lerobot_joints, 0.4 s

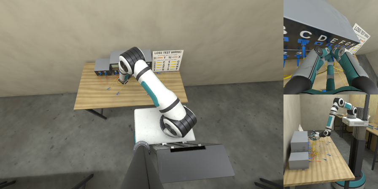R joints -36 64 95 -101 63 -97, 673 180 156, 78 -52 -36, -61 -75 -24, 10, tips 0 -12 148, 6 -1 143, 8 9 149, -9 10 150, -6 -1 143. Torso joints 867. Base. Camera 3 185 950, 41 -3 -91, -8 -100 0
{"j1.pos": -36.4, "j2.pos": 64.4, "j3.pos": 94.5, "j4.pos": -100.9, "j5.pos": 63.2, "j6.pos": -97.0, "grip.pos": 6, "thumb_x.pos": 0.0, "thumb_y.pos": -12.4, "thumb_z.pos": 148.1, "index_x.pos": 6.0, "index_y.pos": -1.2, "index_z.pos": 143.5, "middle_x.pos": 7.9, "middle_y.pos": 9.3, "middle_z.pos": 148.5, "ring_x.pos": -9.3, "ring_y.pos": 10.0, "ring_z.pos": 150.0, "little_x.pos": -5.5, "little_y.pos": -1.3, "little_z.pos": 143.0, "t1.pos": 866.6, "forward.pos": 0.0, "left.pos": 0.0, "turn_left.pos": 0.0}

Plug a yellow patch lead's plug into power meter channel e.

{"j1.pos": -36.1, "j2.pos": 64.4, "j3.pos": 93.8, "j4.pos": -99.7, "j5.pos": 62.6, "j6.pos": -92.2, "grip.pos": 0, "thumb_x.pos": 0.0, "thumb_y.pos": -8.0, "thumb_z.pos": 146.1, "index_x.pos": -2.8, "index_y.pos": 1.2, "index_z.pos": 137.9, "middle_x.pos": 2.4, "middle_y.pos": 3.7, "middle_z.pos": 145.0, "ring_x.pos": -4.3, "ring_y.pos": 5.5, "ring_z.pos": 147.2, "little_x.pos": 3.4, "little_y.pos": 1.1, "little_z.pos": 137.9, "t1.pos": 866.6, "forward.pos": 0.0, "left.pos": 0.2, "turn_left.pos": 0.0}
